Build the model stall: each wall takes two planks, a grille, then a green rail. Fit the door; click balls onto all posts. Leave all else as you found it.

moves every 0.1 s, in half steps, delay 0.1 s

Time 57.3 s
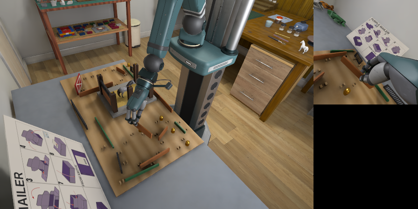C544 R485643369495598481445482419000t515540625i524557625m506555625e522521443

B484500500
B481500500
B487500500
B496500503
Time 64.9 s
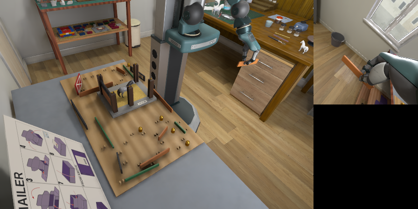C544 R608617451501600510552508415000t516540625i524557625m506554625e550503522

R364502482524542515500
R361502482521544513500
R361502482517546508500
R358500482514548506500
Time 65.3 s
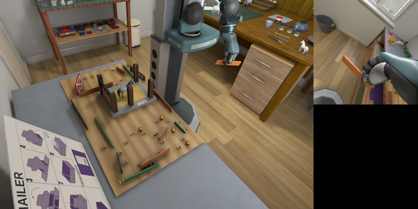C544 R585617450497597525527524407000t516540625i524557625m506554625e549504526

R356500484510550504500
R354500486506550503500
R354502489499550501500
R354502492494550503500
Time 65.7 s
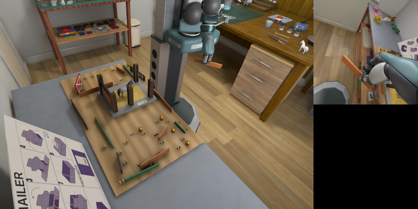C544 R555617447507595531489532406000t516540625i524557625m506554625e553504528

R356500493490548504500
R356500493486548506500
R356500496480544509500t498520492
R357500497477542512500
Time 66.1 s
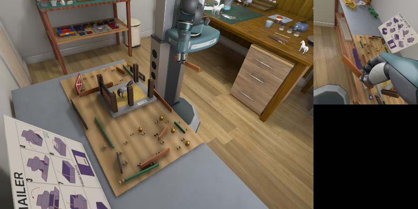C544 R532617445515596522461526412000t516540625i524557625m506554625e554504526

R360500500476538516500
R363500500475534517500
R366500500476530519500
R377504500480526517500
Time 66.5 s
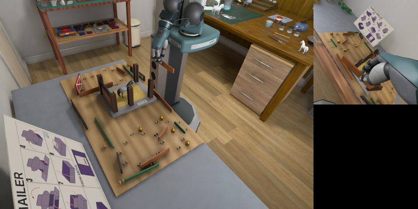C544 R505617444510600502436508423000t516540625i524557625m506554625e552503520

R408516499489518511500
R443526501496510504500
R473520502
R489510503
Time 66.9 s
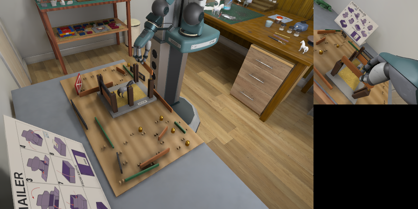C544 R486620443502600493426497433000t516540625i524557625m506554625e544504511

hold
R499500501500500500500
hold
hold
R504486487500498500500
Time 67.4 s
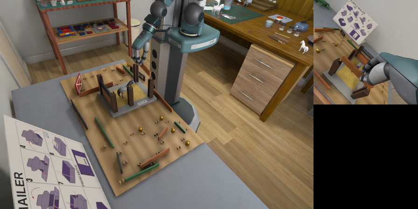C544 R485621443502600493425497433000t516540625i524557625m506554625e544504511

R511476472500494500500
R523482442500486500500
R535498416500480497500
R540508399500478497500
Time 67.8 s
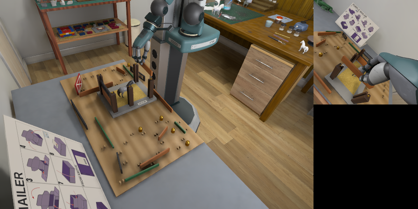C544 R488618435502600493430497428000t516540625i524557625m506554625e543505508

R543508394500480497500
R546508391500480497500t497520492i498491497m500490495
R547508389500482497500
R546508393500484497500
